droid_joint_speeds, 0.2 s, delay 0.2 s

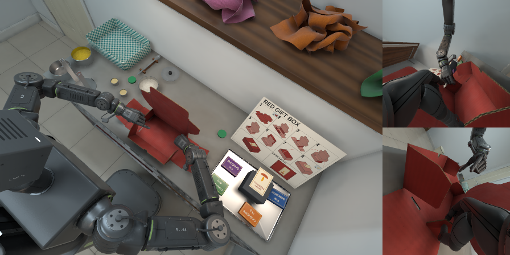R joints 55 57 -81 107 89 -29 -65, 480 -134 40, 42 12 -90, -5 99 11, 0, tips 15 29 91, 17 41 91, 6 38 53, -8 36 47, -18 35 42. L joints 49 61 -76 124 93 -19 -48, 406 62 112, 28 -43 -86, -9 88 -47, 59, tips 13 10 103, 13 -86 105, 5 -37 63, -8 -34 56, -18 -33 51. Torso joints 685. Base. Camera 206 -308 967, 37 19 -91, 61 -79 8

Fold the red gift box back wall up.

[0.00, 0.00, 0.00, 0.00, 0.01, 0.00, -0.01, 1.00, 0.000, 0.000, 0.000, 0.000, 0.000, 0.000, 0.000, 0.000, 0.000, 0.000, 0.000, 0.000, 0.000, 0.000, 0.000, -0.15, 0.02, 0.17, -0.07, 0.37, -0.20, -0.51, 0.27, 0.000, 0.000, 0.000, 0.000, 0.000, 0.000, 0.000, 0.000, 0.000, 0.000, 0.000, 0.000, 0.000, 0.000, 0.000, 0.000, 0.000, 0.000, 0.00]
